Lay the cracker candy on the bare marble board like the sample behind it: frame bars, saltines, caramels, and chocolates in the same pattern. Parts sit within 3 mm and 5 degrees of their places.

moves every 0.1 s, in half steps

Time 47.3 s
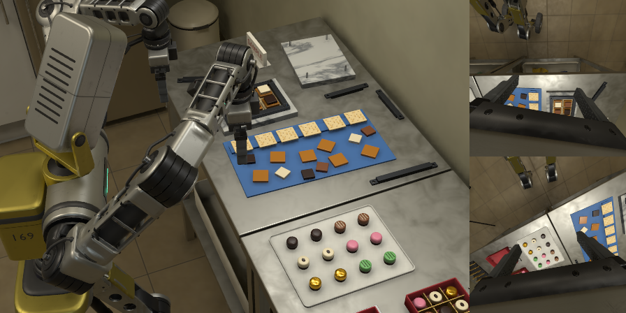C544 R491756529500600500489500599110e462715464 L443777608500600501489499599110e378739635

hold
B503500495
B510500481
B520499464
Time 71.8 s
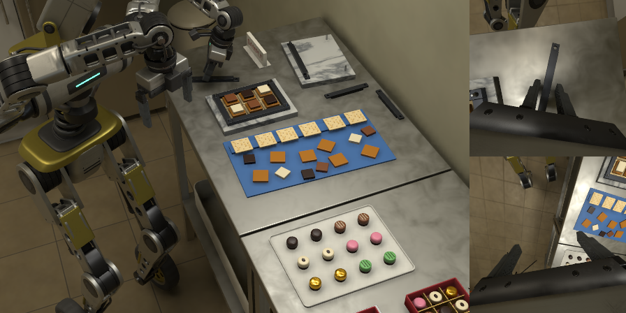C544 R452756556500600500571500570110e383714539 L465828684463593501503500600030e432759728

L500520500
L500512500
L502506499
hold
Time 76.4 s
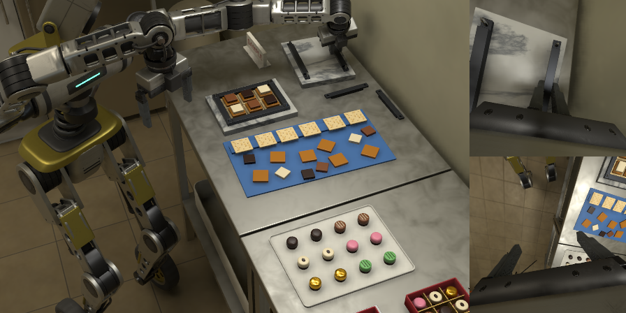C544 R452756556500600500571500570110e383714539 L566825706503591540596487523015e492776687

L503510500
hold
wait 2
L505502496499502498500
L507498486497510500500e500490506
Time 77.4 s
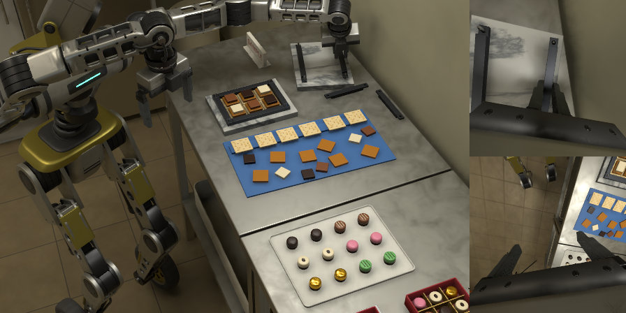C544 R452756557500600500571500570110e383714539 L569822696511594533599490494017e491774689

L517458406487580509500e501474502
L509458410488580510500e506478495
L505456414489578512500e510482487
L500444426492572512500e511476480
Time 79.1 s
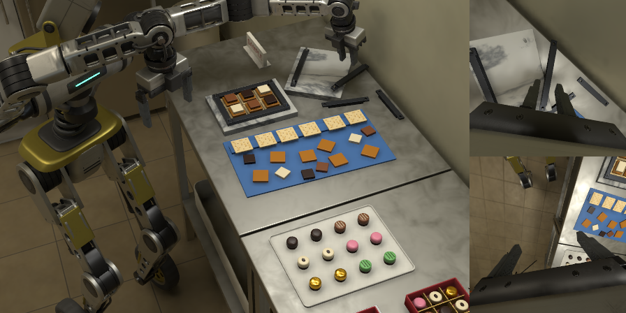C544 R452756556500600500571500570110e383714539 L571812674518598513573496432030e493768687

L499508480498524504500
L498512473498530504500
L495512473500532506500
L496514471498534507500
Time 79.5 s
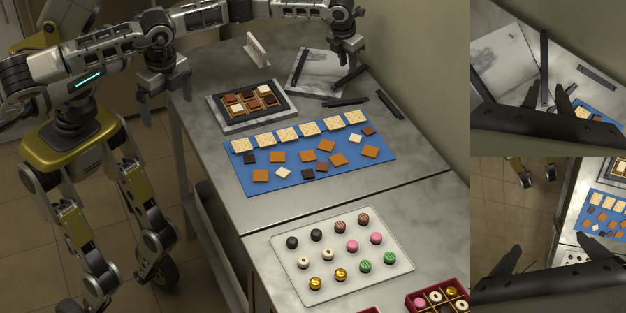C544 R452756556500600500571500570110e383714539 L571814669516598508557498418030e493769685

L496520471498534507500
L498528473500532506500
L499538480501522504500
L499546490501512502500
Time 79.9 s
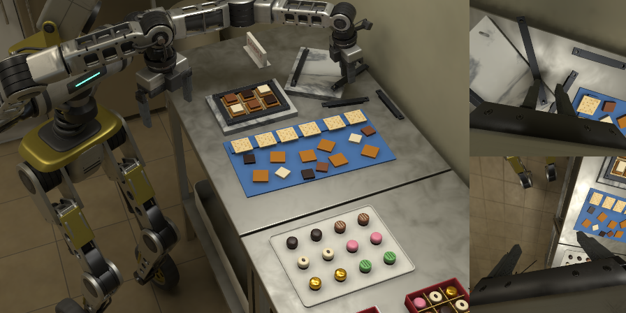C544 R452756556500600500571500570110e383714539 L570819663514599505538499408030e494771683

L499534496
L500520500
L500522500500500503500
hold
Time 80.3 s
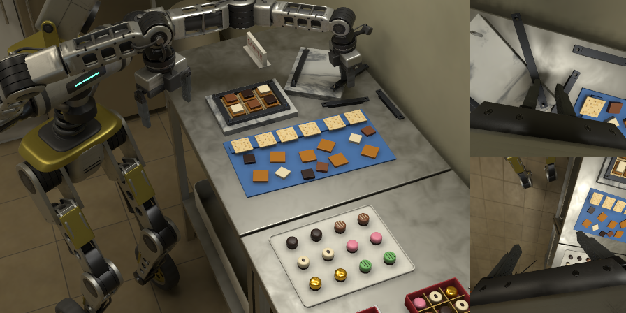C544 R451756556501600500571500570110e383714539 L570822663514599505535500406030e494772682

R504500502
hold
hold
L500510500
L500500500
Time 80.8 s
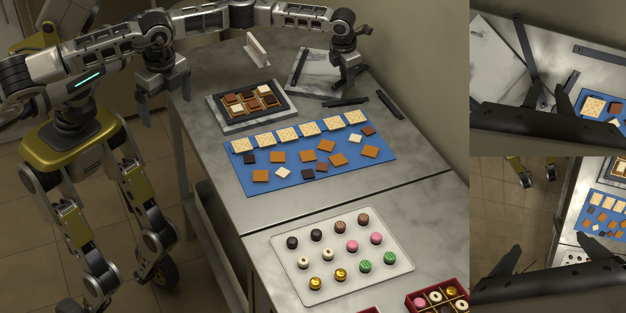C544 R451756556500600500571500570110e383714539 L570822663513599506535501406030e495772682

L500488500
L500478500497498500500
L501478504499492498500
L502488511503484497500
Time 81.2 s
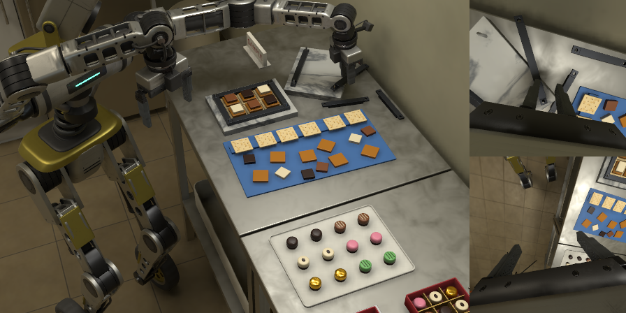C544 R452756557500600500571500570110e383714539 L570819663513599505537500407030e495771682

L504494517506476498500
L507498520506472498500
L507498520506470498500
L505500522507468496500
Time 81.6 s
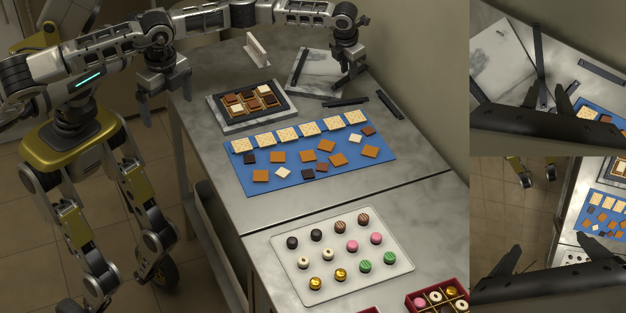C544 R452756557500600500571500570110e383714539 L571818667513598511553502415030e495770681

L503500521507470496500
L504502520507472499500
L504506517507476499500
L502510511504482499500
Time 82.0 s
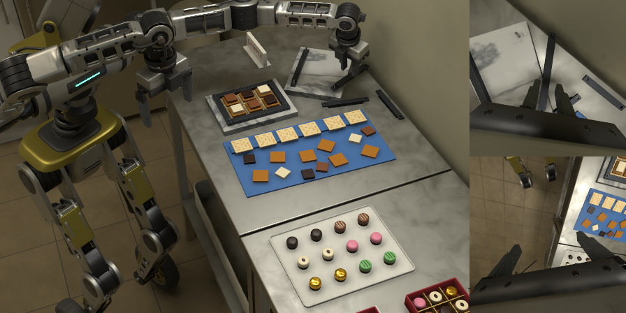C544 R452756557500600500571500570110e383714539 L572819672511597520572506431030e496770678

L501508507502490499500
L501502502502496499500
hold
L500500500
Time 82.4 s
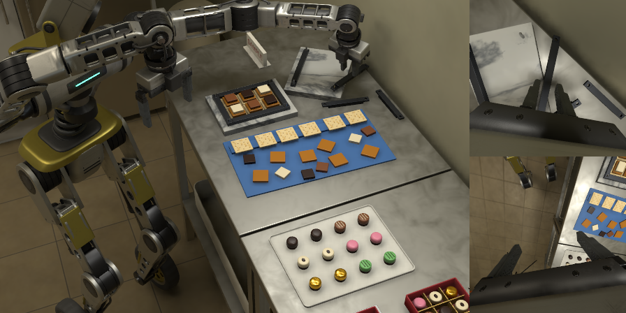C544 R452756557500600500571500570110e383714539 L572820673511597522575506435030e496771677

hold
hold
L499512498
L497524500501500502500
L497528500
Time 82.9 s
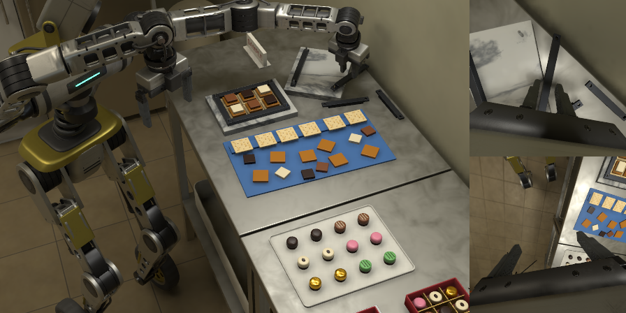C544 R452756557500600500571500570110e383714539 L572822673511597522575507434030e496772677

L496526498
L496518498
L500508500
hold
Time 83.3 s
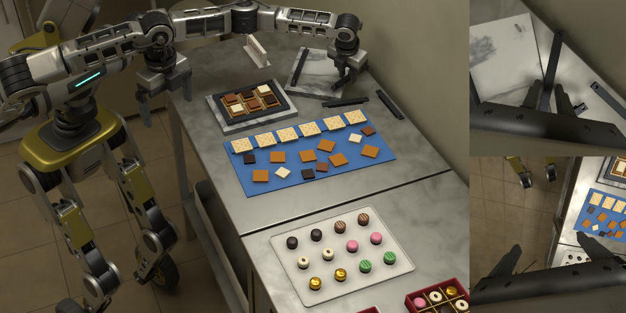C544 R452756557500600500571500570110e383714539 L572826673511597523575507434030e496773678

hold
hold
L499500498500500500470
hold
hold
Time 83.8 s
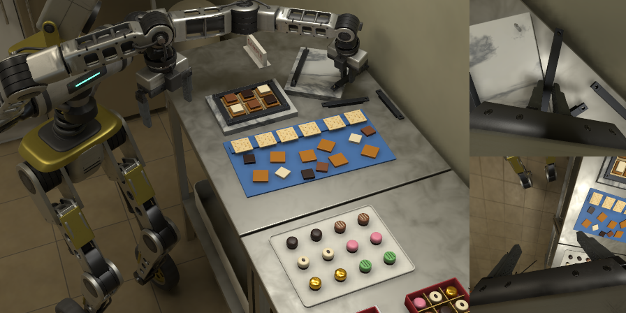C544 R452756557500600500571500570110e383714539 L571826672510597523575507435015e496773678

hold
L501498502502500496500
L501492502504500489500e492492528
L501482502505500485500e486490536
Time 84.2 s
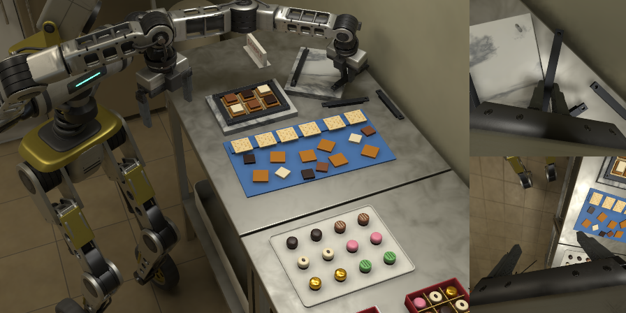C544 R452756557500600500571500570110e383714539 L571826672513596524576506435015e495773681

L501476502507500483500e485492534
L501476502505498485500e489490528
L498478501504496489500
L494482505503488495500
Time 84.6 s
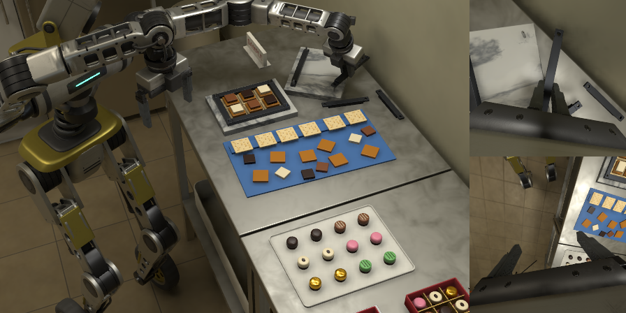C544 R452756556500600500571500570110e383714539 L571821673523593528577500437015e493771687

L489488509502478499500
L485494510500472500500
L482498510500468500500
L482498510501466502500
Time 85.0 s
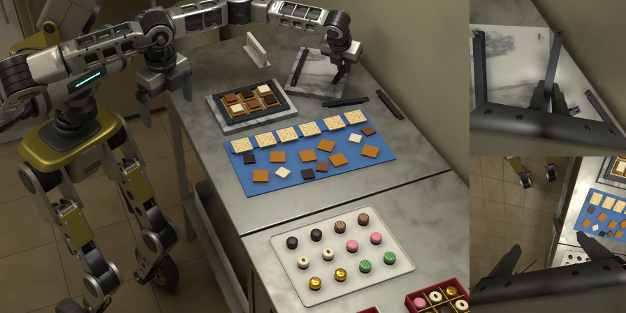C544 R452756557500600500571500570110e383714539 L568819675518593533588499453015e493770686

L481500509501466502500
L484500506500474500500
L493500504500488500500
hold
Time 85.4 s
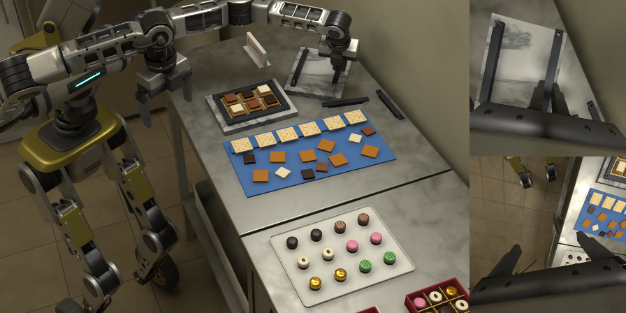C544 R452756557500600500571500570110e383714539 L565819676511593535596500471015e493771686

L499500498
hold
hold
hold
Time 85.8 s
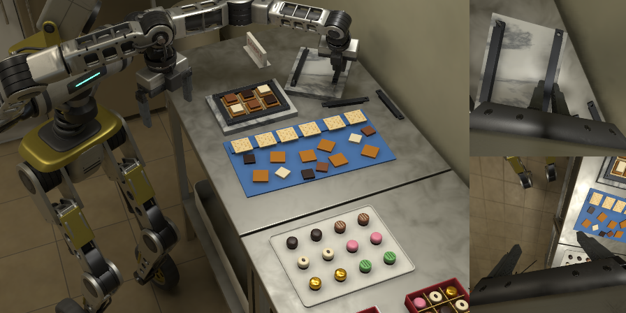C544 R452756557500600500571500570110e383714539 L565819676511593535596500470015e493771686

L500510500500498500500
L500522500503498500500
L502524499
L500518500500500500500
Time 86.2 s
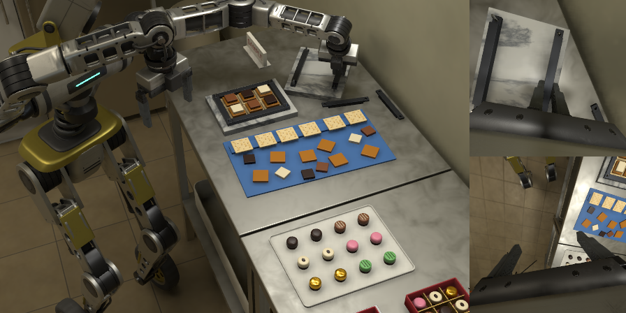C544 R452756557500600500571500570110e383714539 L565823676510592537596501471015e493772685

L500514500
L500512500
L500510500
L500508500
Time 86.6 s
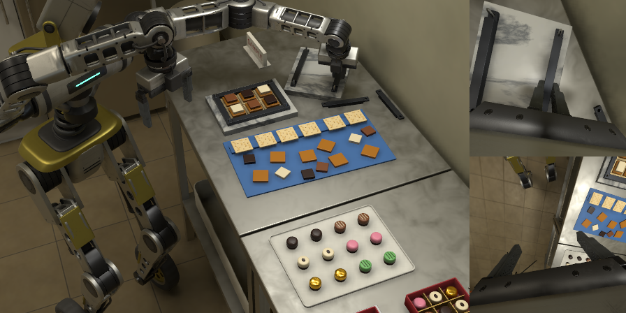C544 R452756557500600500571500570110e383714539 L565826676511593536596500471015e493773685

hold
L500504500
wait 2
L500504503500498500500
L498502507500496500500
L497502515500492500500
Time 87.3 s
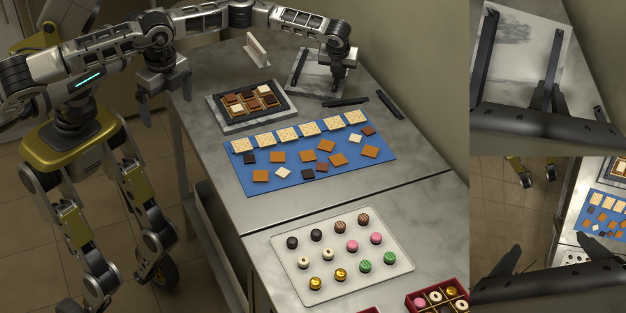C544 R452756556500600500571500570110e383714539 L565826676511593536596500472015e493773685

L497502524501486502500
L493502535501480502500
L492502546503476500500
L494502548503474500500
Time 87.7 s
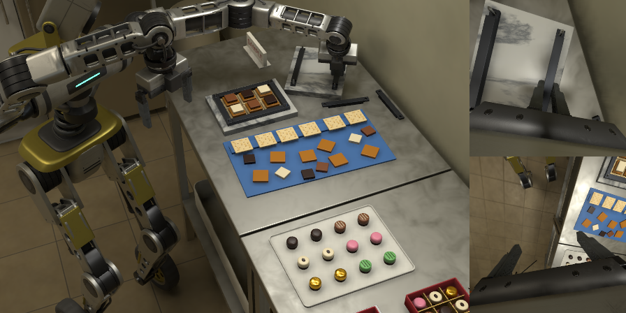C544 R452756556500600500571500570110e383714539 L565826680507593536598500481016e493773685

L493502551504472502500
L492502555504470502500
L490502553504472502500
L489502554504470502500
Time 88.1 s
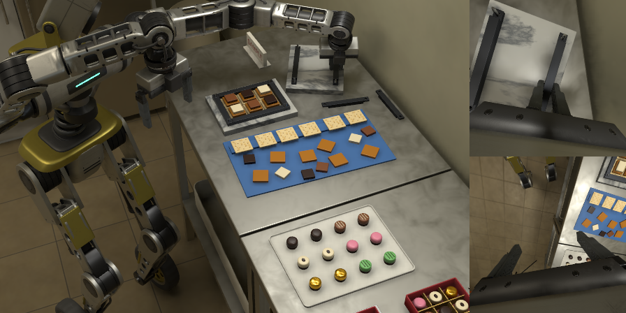C544 R452756556500600500571500570110e383714539 L564826687501593536600500498017e493773684

L489504549504470502500
L490504546504474502500
L489504549504474502500
L489504549504476502500
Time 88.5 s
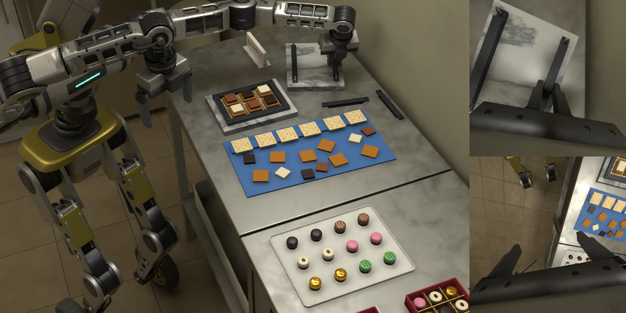C544 R452756556500600500571500570110e383714539 L563826693495593535599500514019e494773683

L490504543507478502500
L490502535505482503500
L491504526504488502500
L493504517504494502500
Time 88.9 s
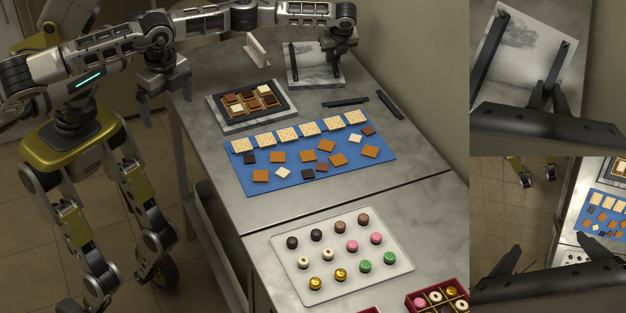C544 R452756556500600500571500570110e383714539 L563826698492593536598500522019e495773681

L495504510504498502500
L494504508
L494504508501498502500
hold
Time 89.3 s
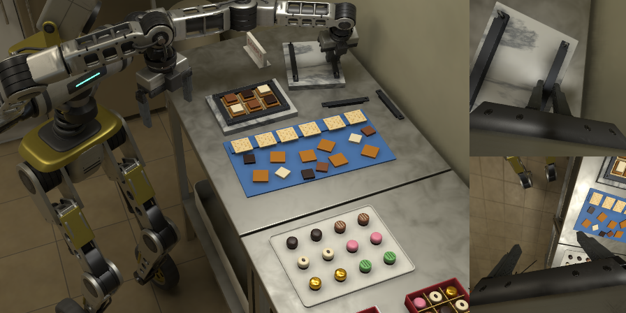C544 R452756556500600500571500570110e383714539 L563826698493593537598500521019e495773682

L495504507
L494504508
hold
hold
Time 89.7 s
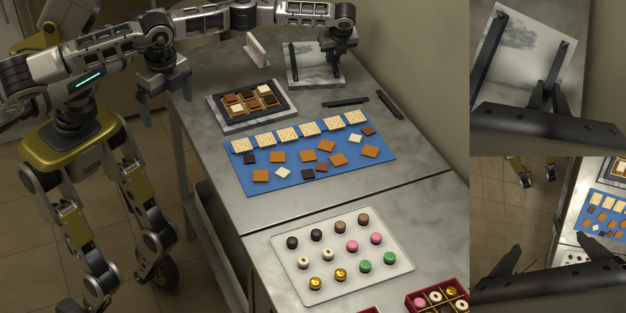C544 R452756556500600500571500570110e383714539 L563826698493593537598500520019e495773682

L494504508501496502511
hold
hold
hold
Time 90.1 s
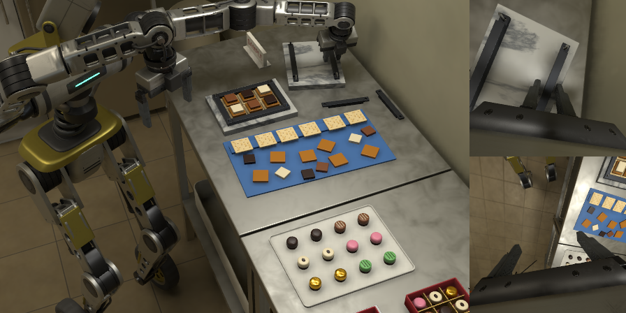C544 R452756557500600500571500570110e383714539 L562826698492593537598500521030e494773682

L500502503501498502500
L500492503
L500478500500498500500
L501462489496492498500
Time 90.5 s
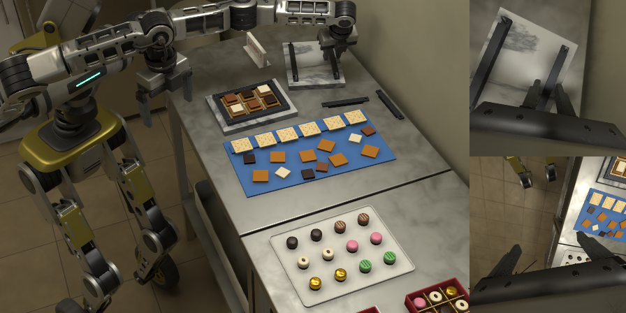C544 R452756557500600500571500570110e383714539 L562824699491592537597500523030e495772682

L502456477495482497500
L502468469493474495500
L503484463492468494500
L504496459489464494500
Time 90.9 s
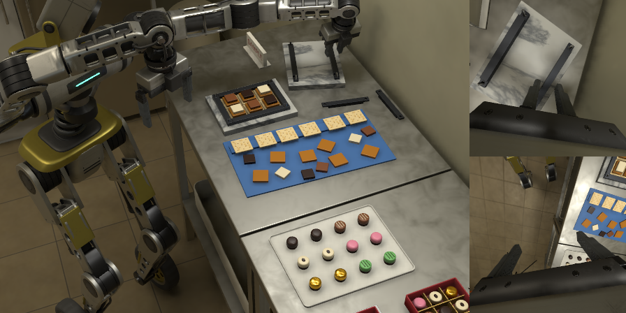C544 R452756557500600500571500570110e383714539 L562817693489594531593499537030e497769677

L503500458489464494500
L503500458489466494500
L503500458489466494500
L505500456489464494500
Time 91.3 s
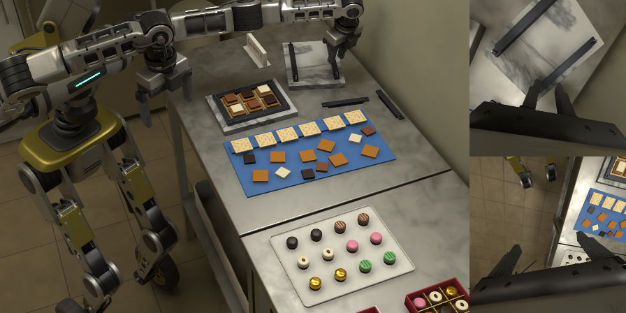C544 R452756557500600500571500570110e383714539 L563817683487597518577499564030e498767670

L505502456491464492500
L506502458491464492500
L506500461491464492500
L506500458492466491500
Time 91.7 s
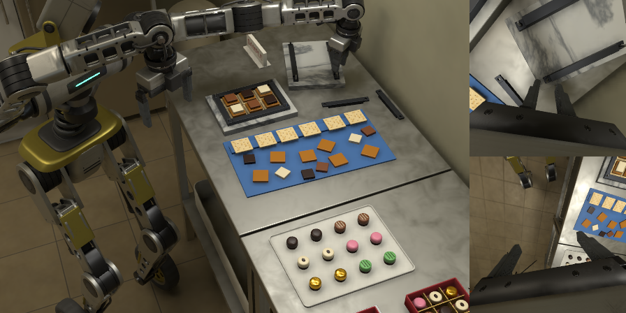C544 R452756557500600500571500570110e383714539 L564817675489599509559500580030e498768670

L504500462495466488500e492512536
L506500461497464487500e490504535
L506500461497464487500e494506524
L507500459497464487500
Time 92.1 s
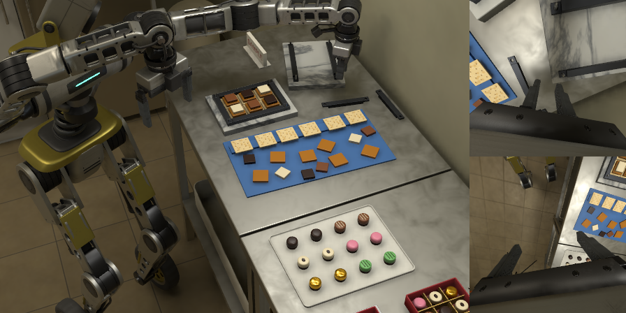C544 R452756557500600500571500570110e383714539 L565817665498600503533498594030e497770677

L507500462495464488500
L507502462495464488500
L507504462498464489500
L507508462498464489500
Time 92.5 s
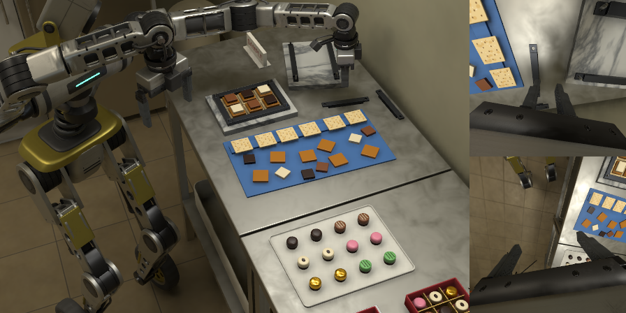C544 R452756557500600500571500570110e383714539 L567817656506600501506498600030e496772678

L507514465497466487500
L505530475498476491500
L503542485499486496500
L501530492499492498500
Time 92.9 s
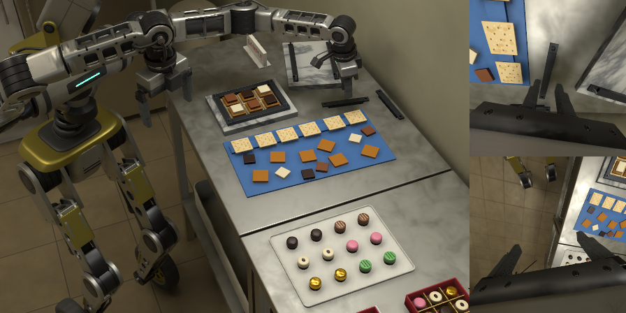C544 R452756557500600500571500570110e383714539 L568823650513599502487500599030e495775679

L500512497
hold
hold
hold
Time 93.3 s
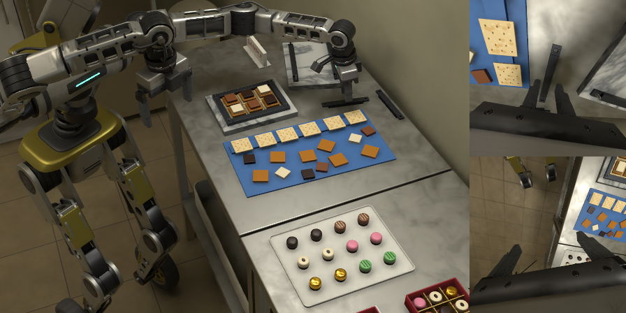C544 R452756557500600500571500570110e383714539 L568825650513599501485501599030e495776679

L499512498
L497522497
L499526498
L500526500
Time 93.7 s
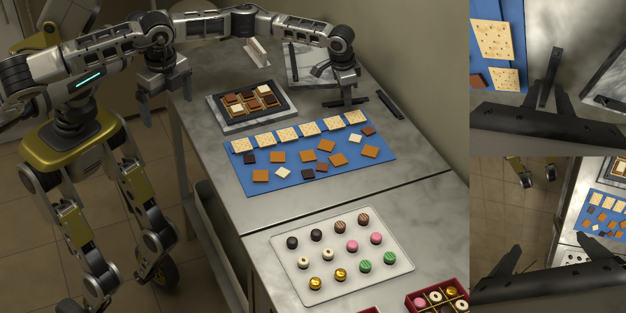C544 R452756557500600500571500570110e383714539 L568829650513599501485500599030e495777679

L500520500
L500512500
L500506500502500499500
hold
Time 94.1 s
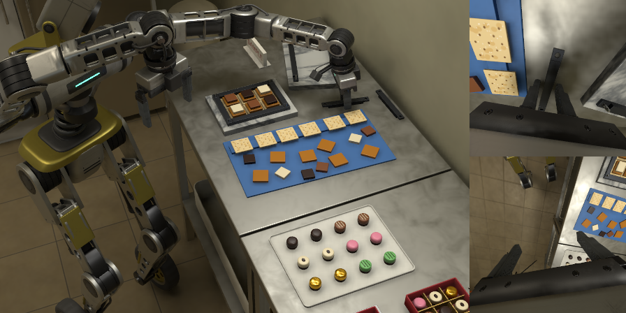C544 R452756557500600500571500570110e383714539 L568832649514599502485500599030e495778679

L500504500500500500500
hold
L500504500500500500470
hold
hold
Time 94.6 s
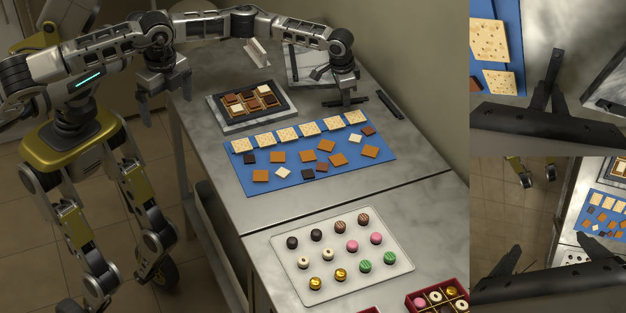C544 R452756557500600500571500570110e383714539 L568832650514599502485500599015e495778679

hold
L500502497
L500492497
L502478499
L501454502
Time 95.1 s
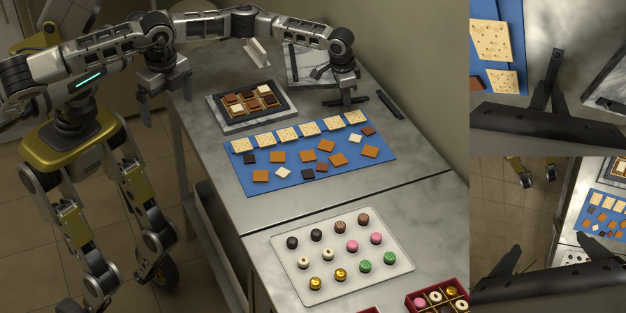C544 R452756557500600500571500570110e383714539 L568830649514599502486500599015e495777679

L497438505
L486434517500502500500
L473440533500504500500
L456464556498508501500
